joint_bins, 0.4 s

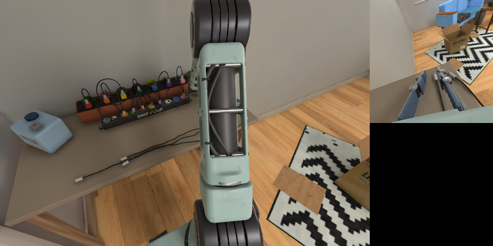R joints 21 36 -1 109 -82 53 -42, 447 -412 841, -6 -84 -54, -100 9 -2, 32. Torso joints 210. Base. Camera -7 100 1348, 63 -30 -71, -43 -90 0

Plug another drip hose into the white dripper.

128 132 126 128 123 128 131 59 128 128 128 128
